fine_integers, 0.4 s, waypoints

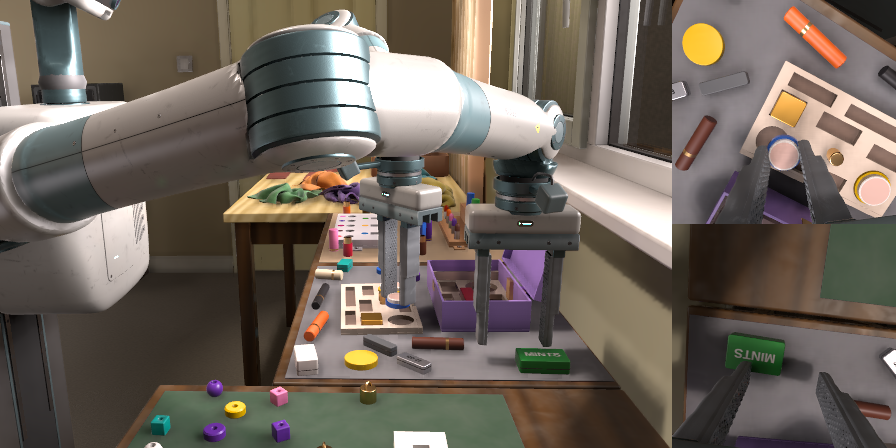R 683 -201 770, -1 1 -100, -100 8 1, 68. L 548 -71 781, 0 1 -100, -58 81 1, 30. Base. Camera 466 -917 1091, -1 97 -23, 100 1 -2
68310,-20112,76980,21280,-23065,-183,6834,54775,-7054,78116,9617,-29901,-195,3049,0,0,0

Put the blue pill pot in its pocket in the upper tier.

71519,-21895,76580,21225,-23164,-39,6834,55183,-8452,76516,9410,-29990,9,2456,11,8,0
